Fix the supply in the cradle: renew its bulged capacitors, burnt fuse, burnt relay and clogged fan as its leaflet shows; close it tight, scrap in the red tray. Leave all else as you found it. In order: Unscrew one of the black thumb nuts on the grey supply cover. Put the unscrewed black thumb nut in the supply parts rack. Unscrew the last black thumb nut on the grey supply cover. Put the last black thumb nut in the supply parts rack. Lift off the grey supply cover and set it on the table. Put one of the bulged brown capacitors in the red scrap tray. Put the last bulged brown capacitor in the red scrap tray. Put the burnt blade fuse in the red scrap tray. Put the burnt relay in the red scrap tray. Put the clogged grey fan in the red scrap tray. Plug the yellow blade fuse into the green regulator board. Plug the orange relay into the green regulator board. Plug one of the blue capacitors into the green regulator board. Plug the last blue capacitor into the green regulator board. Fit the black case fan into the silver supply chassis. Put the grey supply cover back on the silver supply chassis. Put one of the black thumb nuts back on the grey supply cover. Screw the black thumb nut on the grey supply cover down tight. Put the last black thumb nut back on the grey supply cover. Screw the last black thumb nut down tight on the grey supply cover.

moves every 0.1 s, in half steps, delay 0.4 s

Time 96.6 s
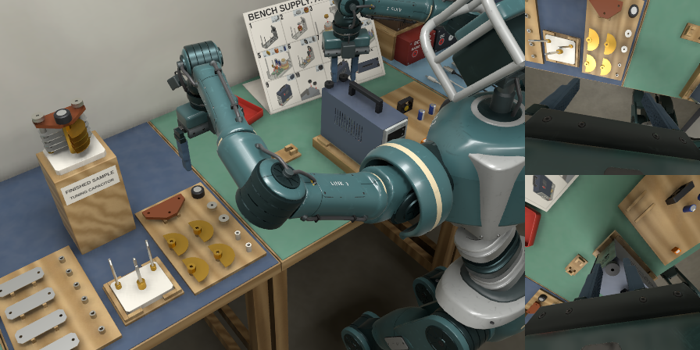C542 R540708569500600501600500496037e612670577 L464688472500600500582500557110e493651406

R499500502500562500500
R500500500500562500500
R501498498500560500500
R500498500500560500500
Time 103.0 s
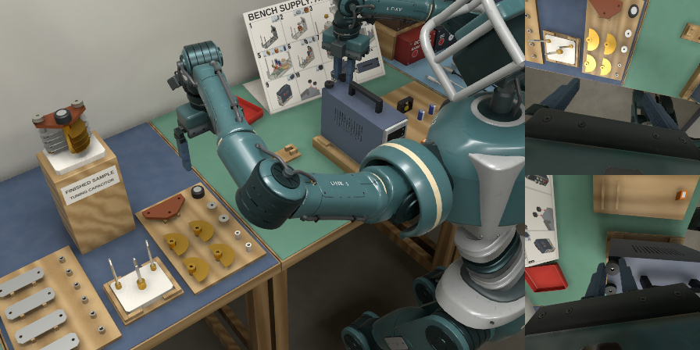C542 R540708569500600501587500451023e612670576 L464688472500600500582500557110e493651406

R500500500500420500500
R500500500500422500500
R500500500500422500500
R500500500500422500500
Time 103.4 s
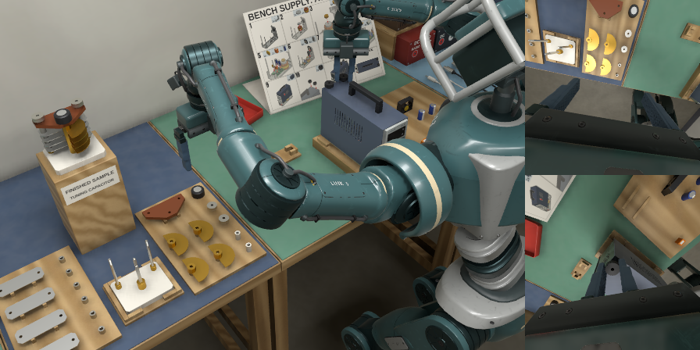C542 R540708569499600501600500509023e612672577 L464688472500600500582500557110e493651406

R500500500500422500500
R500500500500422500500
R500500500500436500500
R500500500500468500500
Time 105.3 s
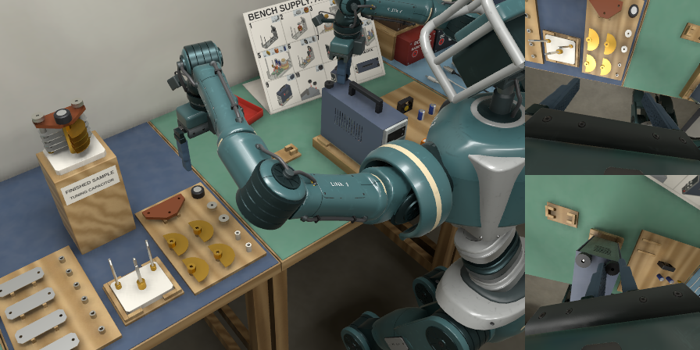C542 R540708569499600500543500590023e612673577 L464688472500600500582500557110e494651406

hold
hold
R499500497
hold
hold
hold
hold
R500500500
hold
hold
R500500500500500500515
R500500500500500500513
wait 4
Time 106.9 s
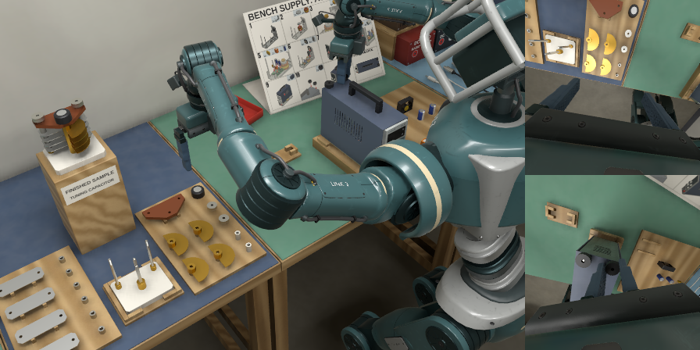C542 R540708569499600500543500590033e612673577 L464688472500600500582500557110e494651406

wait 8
R500500500500514500500
R500500500500538500500
R500500500500556500500
R500500500500560500500
R500500500500560500500
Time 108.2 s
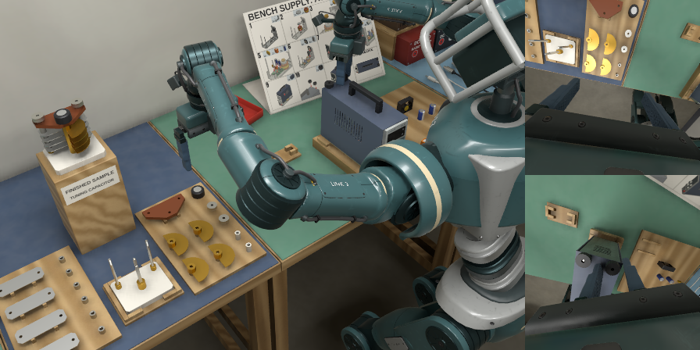C542 R540708569499600500546500589036e612673577 L464688472500600500582500557110e494651406

R500500500500560500500
R500500500500562500500
R500500500500562500500
R500500500500560500500
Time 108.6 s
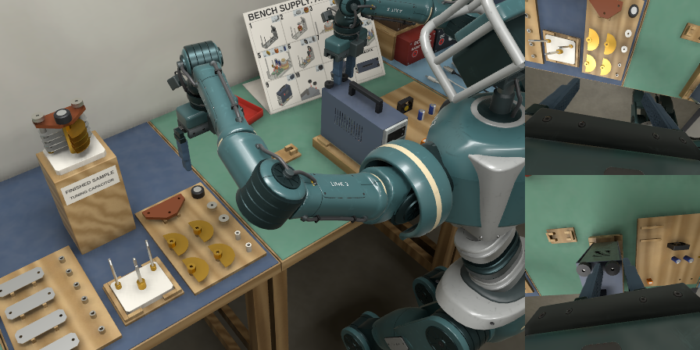C542 R540708569499600501580500560036e612673577 L464688472500600500582500557110e494651406

R500500500500560500500
R500500500500560500500
R500500500500560500500
R500500500500560500500
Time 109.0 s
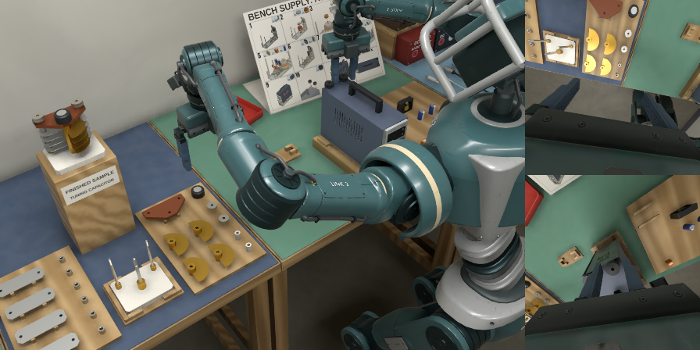C542 R540708569499600501598500518036e612672577 L464688472500600500582500557110e494651406

R501500498500562500500
R501500498500562500500
R502500501500560500500
R501500503500560500500
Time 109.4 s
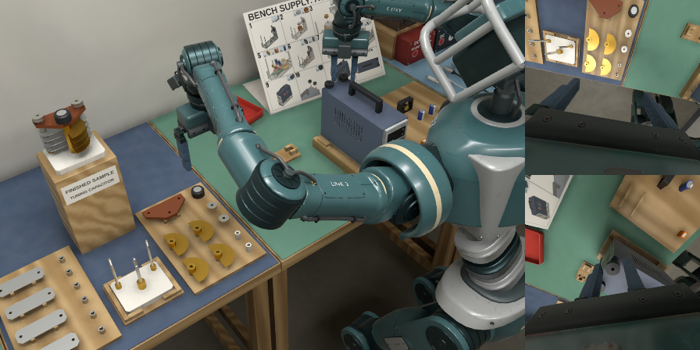C542 R540708569500600501596500472036e612671576 L464688472500600500582500557110e494651406

R500500500502560501500
R500500500502560501500
R500500500500560500500
R500500500500560500500
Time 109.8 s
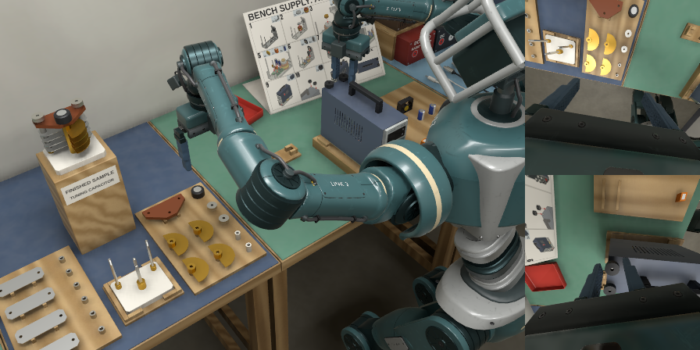C542 R540708569501600501573500432036e612670576 L464688472500600500582500557110e494651406

R500500500500560500500
R500498500500562500500
R500500500500562500500
R500500500500560500500
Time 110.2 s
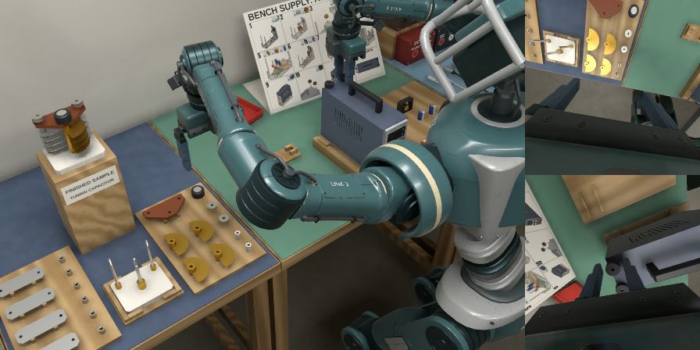C542 R540708569501600501535501406036e612669576 L464688472500600500582500557110e494651406

R500500500500560500500
R500500500500560500500
R500500500500546500500
R500500500500522500500
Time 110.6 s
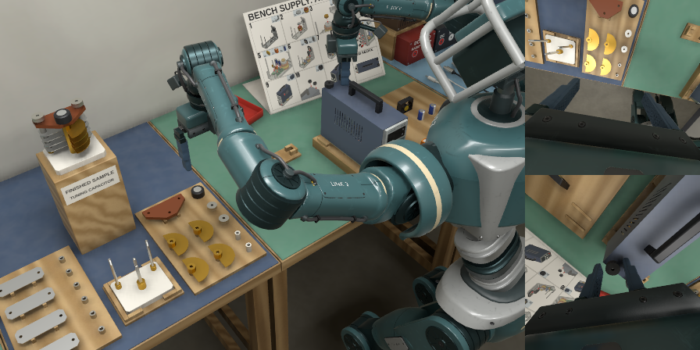C542 R540708569501600501489501401036e612668576 L464688472500600500582500557110e494651406

hold
hold
R498500499
hold
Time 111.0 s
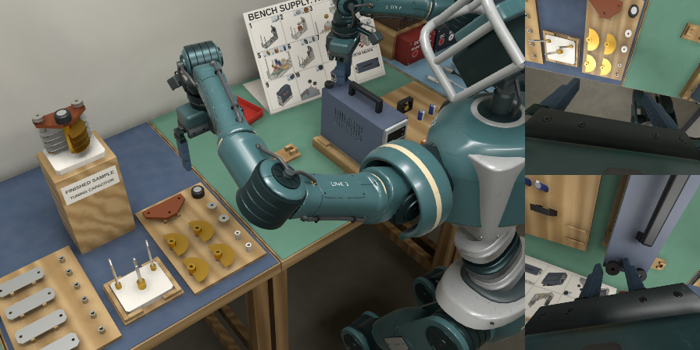C542 R540708569502600500457501410036e613668576 L464688472500600500582500557110e494651406

hold
hold
R500500500500500500496
hold
R500500500500500500496
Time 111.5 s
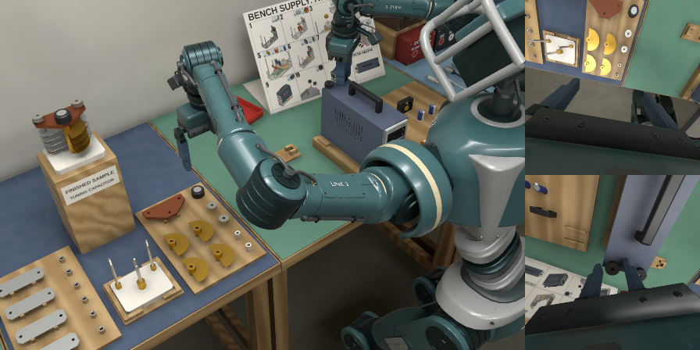C542 R540708569502600500457501410036e612668575 L464688472500600500582500557110e494651406

hold
R500500500500500500496
hold
R500500500500500500496
hold
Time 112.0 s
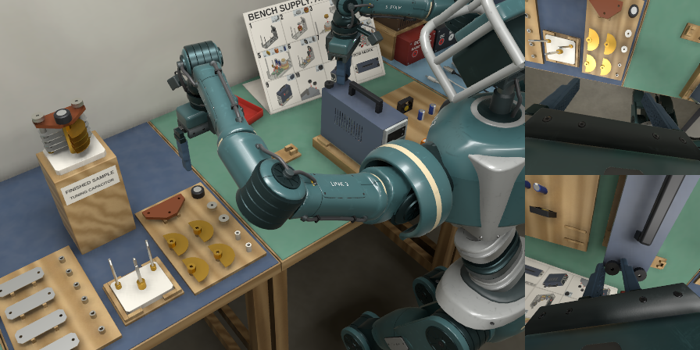C542 R540708569502600500457501410028e612668575 L464688472500600500582500557110e494651406

R500500500500500500496
R500500500500500500505
hold
hold
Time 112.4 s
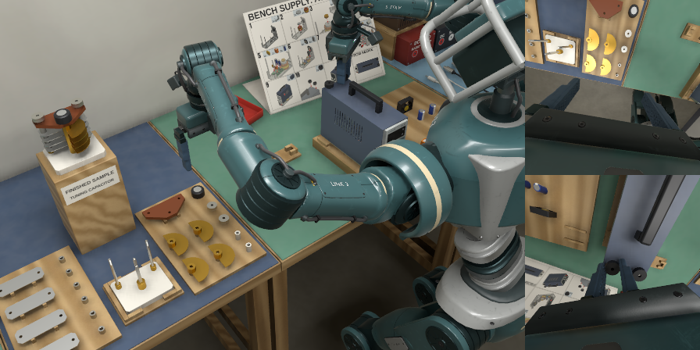C542 R540708569502600500457501410023e612668575 L464688472500600500582500557110e494651406

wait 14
R500500500500482500500
R500500500500450500500
R500500500500430500500
R500500500500422500500
R500500500500422500500
R500500500500422500500
R500500500500422500500
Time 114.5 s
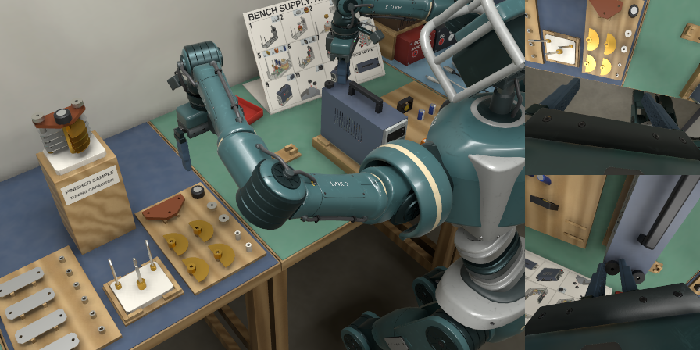C542 R540708569502600501481501402023e612668576 L464688472500600500582500557110e494651406

R500500500500422500500
R500500500500422500500
R500500500500420500500
R500500500500422500500
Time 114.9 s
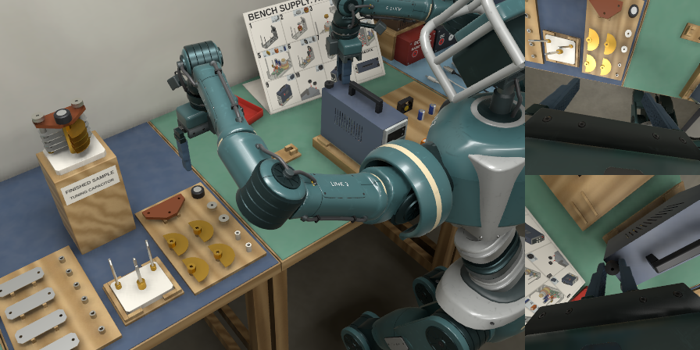C542 R540708569501600501539501408023e612670576 L464688472500600500582500557110e494651406

R500500500500422500500
R500500500500422500500
R500500500500422500500
R500500500500422500500
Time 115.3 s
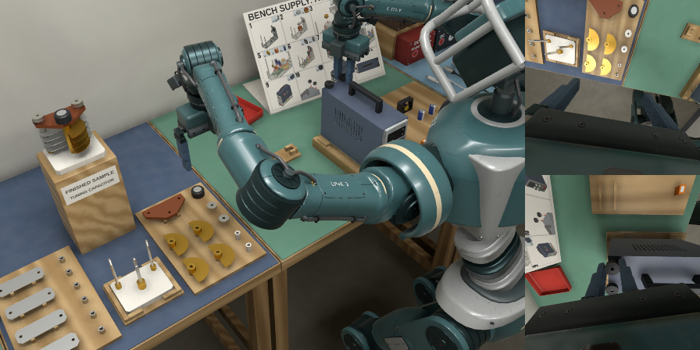C542 R540708569500600502584501446023e612671576 L464688472500600500582500557110e494651406

R500500500500422500500
R500500500500422500500
R500500500500422500500
R500500500501422498500
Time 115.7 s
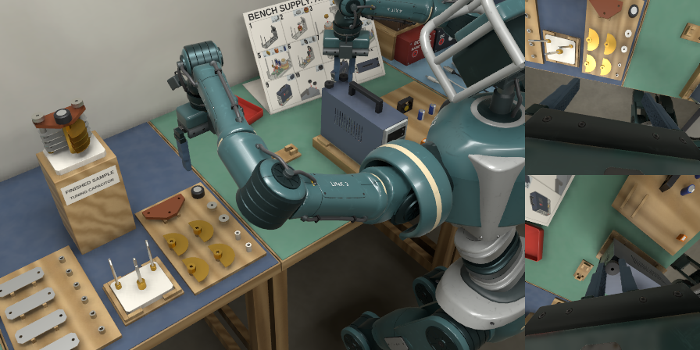C542 R540708569499600501600501503023e612673577 L464688472500600500582500557110e494651406

R500500500501422498500
R500500500500422500500
R500500500500438500500
R500500500500470500500
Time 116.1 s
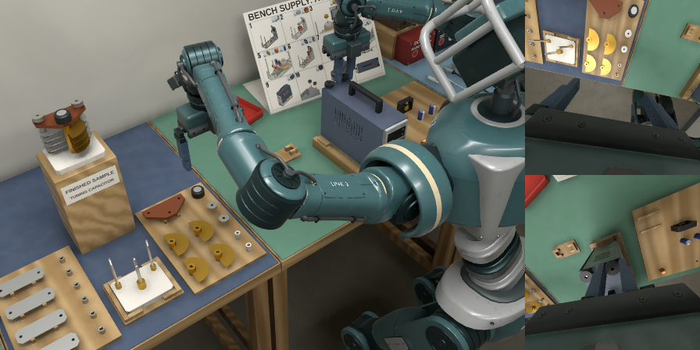C542 R540708569498600501581501559023e612674577 L464688472500600500582500557110e494651406

hold
hold
R500500500500500500500
hold
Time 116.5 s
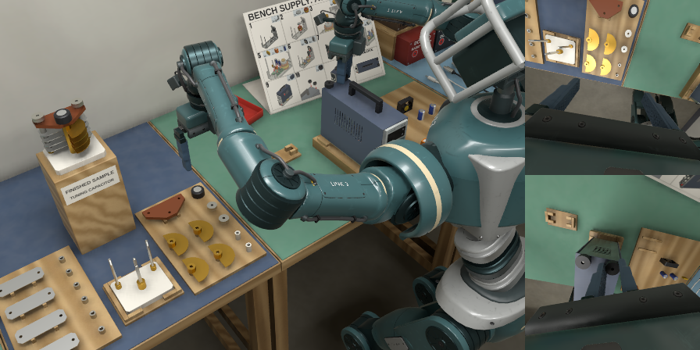C542 R540708569498600500543501590023e612674577 L464688472500600500582500557110e494651406

hold
R500498500e503488499
hold
R500500500
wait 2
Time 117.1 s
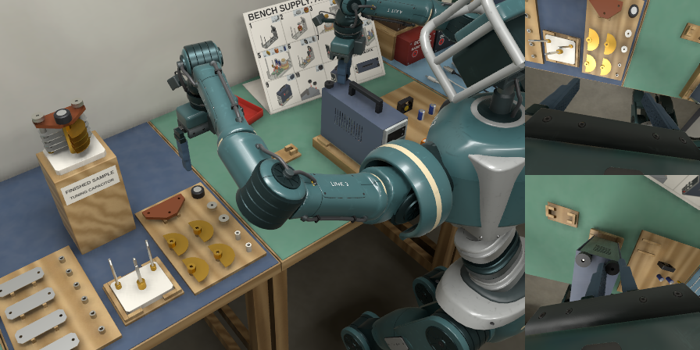C542 R540708569498600500542500591023e613674577 L464688472500600500582500557110e494651406

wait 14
R500500500500500500514
hold
hold
hold
hold
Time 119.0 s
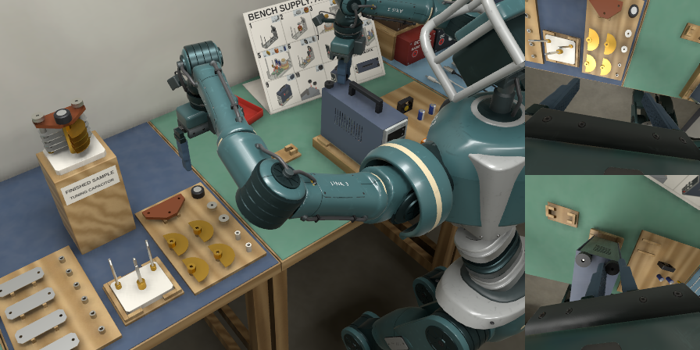C542 R540708569498600500542501591027e613673577 L464688472500600500582500557110e494651406

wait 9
R500500500500500500497
hold
R500500500500500500497
hold
R500500500500500500497
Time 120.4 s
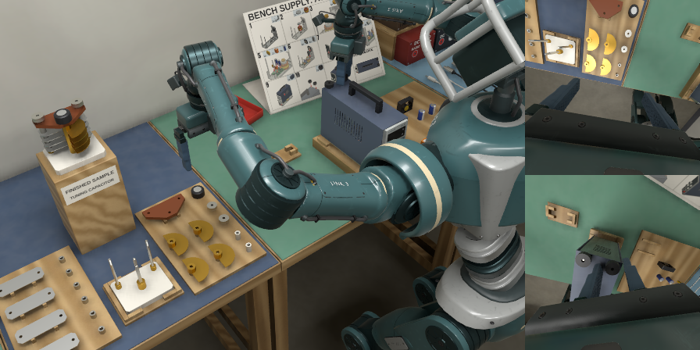C542 R540708569498600500542501591035e613673577 L464688472500600500582500557110e494651406

hold
R500500500500500500497
hold
R500500500500500500497
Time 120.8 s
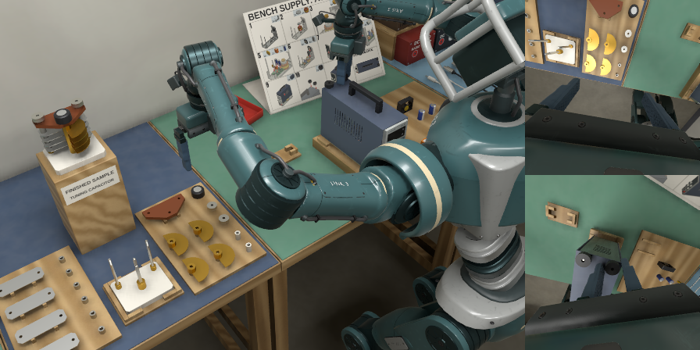C542 R540708569498600500542501591029e613673577 L464688472500600500582500557110e494651406

hold
R500500500500500500497
hold
R500500500500500500497
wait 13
R500500500500500500513
hold
hold
hold
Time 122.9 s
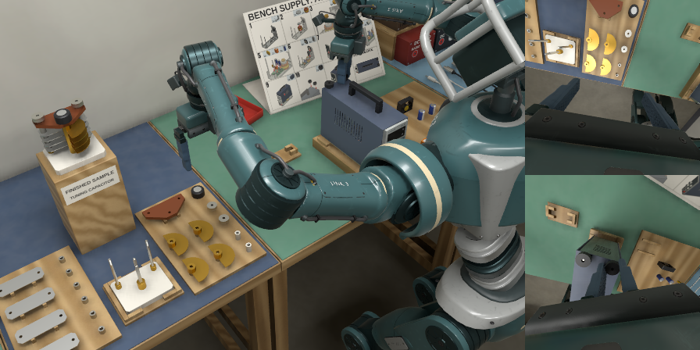C542 R540708569498600500542500591023e613673577 L464688472500600500582500557110e494651406

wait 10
R500500500500512500500
R500500500500536500500
R500500500500554500500
R500500500499560502500
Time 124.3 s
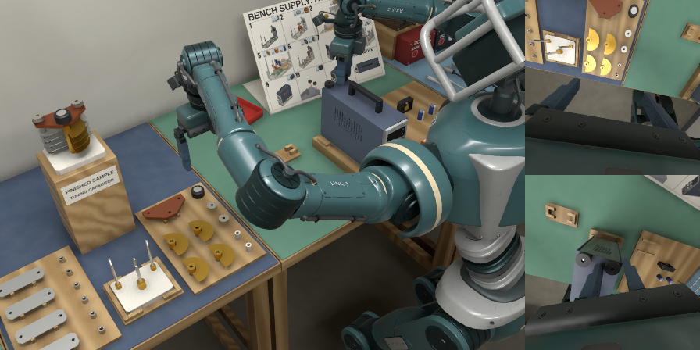C542 R540708569498600500542501591036e613673577 L464688472500600500582500557110e494651406

R500500500497560501500
R500500500498560499500
R500500500500560500500
R500500500500562500500
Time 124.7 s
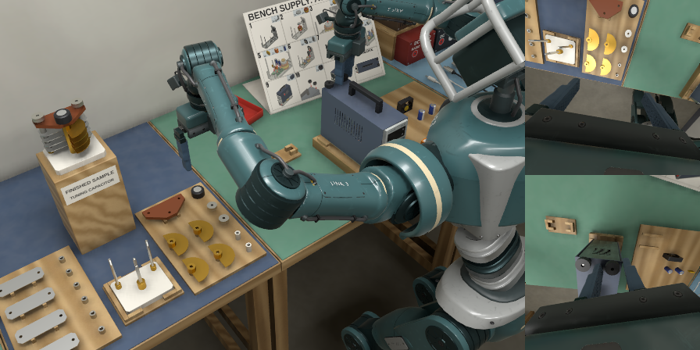C542 R540708569498600501567501574036e613673577 L464688472500600500582500557110e494651406

R502500501499562502500
R500500500499560502500
R500500500498560499500
R500500500498560499500
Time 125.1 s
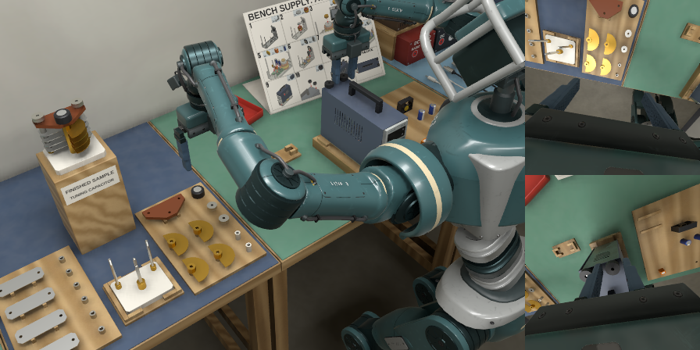C542 R540708569498600500593501536036e613672577 L464688472500600500582500557110e494651406

R500500500499560502500
R500500500499560502500
R500500500500560500500
R498500499500560500500
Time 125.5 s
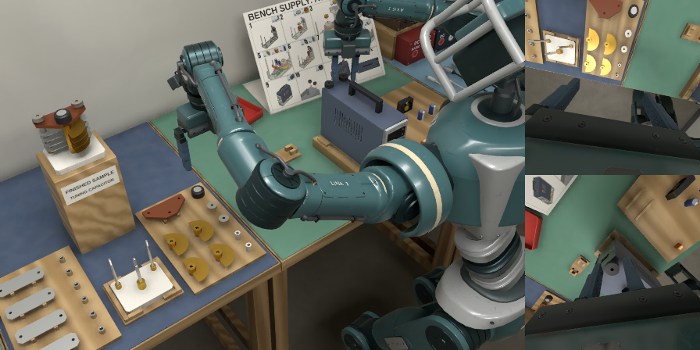C542 R540708569499600500600501491036e613671577 L464688472500600500582500557110e494651406

R498500499497562501500
R500500500497562501500
R502500501500560500500
R500500500500560500500
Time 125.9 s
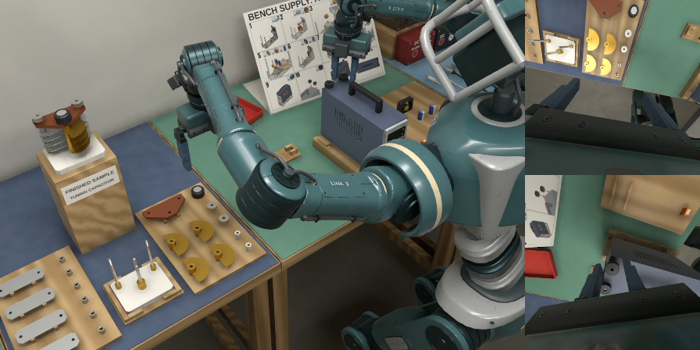C542 R540708569498600501585502447036e613670577 L464688472500600500582500557110e494651406

R500500500500560500500
R500500500500560500500
R500500500499560502500
R500500500497560501500
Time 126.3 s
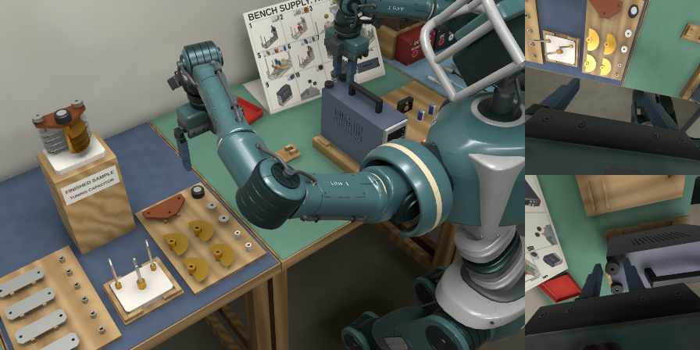C542 R540708569498600500552501415036e614670577 L464688472500600500582500557110e494651406

R500500500498560499500
R500500500500562500500
R500500500500562500500
R500500500500548500500
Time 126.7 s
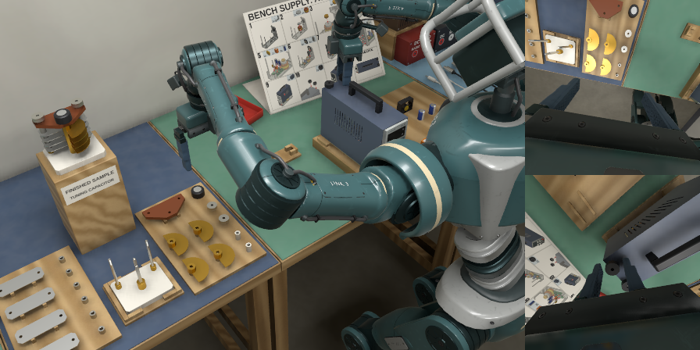C542 R540708569498600501508501400036e614669577 L464688472500600500582500557110e494651406

R498500499499524502500
hold
hold
hold
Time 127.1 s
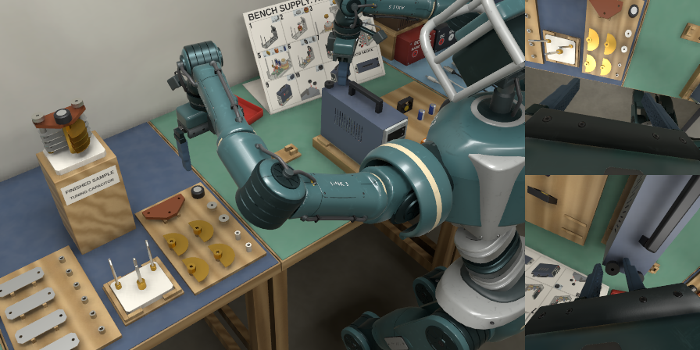C542 R540708569499600501463500407036e614668576 L464688472500600500582500557110e494651406

hold
hold
hold
R502500501500500500497
hold
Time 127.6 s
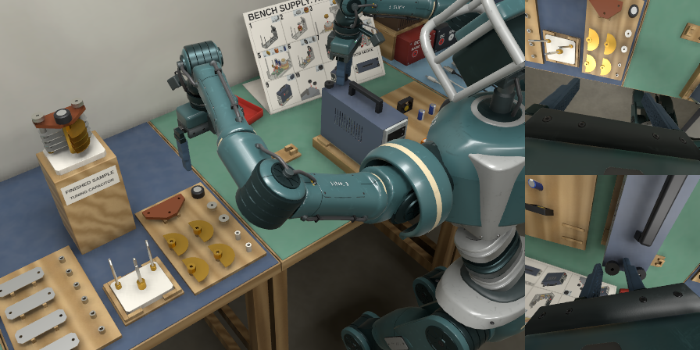C542 R540708569498600500458499409036e614668576 L464688472500600500582500557110e494651406

R500500500500500500497
hold
R500500500500500500497
hold
R500500500500500500497
hold
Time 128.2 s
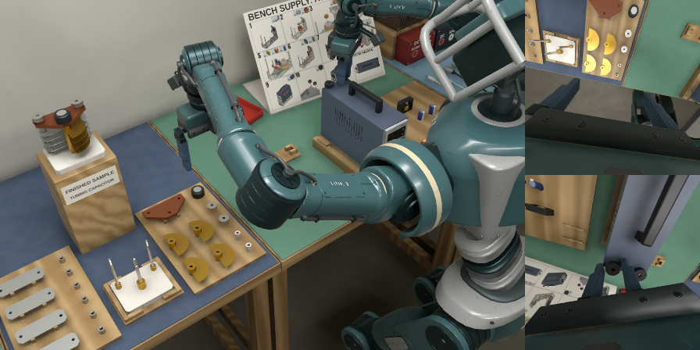C542 R540708569498600500458499409030e614668577 L464688472500600500582500557110e494651406

R500500500500500500497
hold
R500500500500500500497
hold
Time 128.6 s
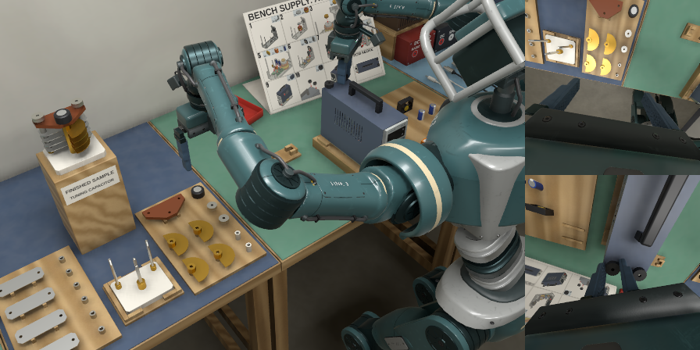C542 R540708569498600500458499409024e614668577 L464688472500600500582500557110e494651406

R500500500500500500497
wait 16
R500500500500494500500
R500500500501482498500
R500500500501472498500
R500500500500470500500
R500500500500470500500
R500500500500470500500
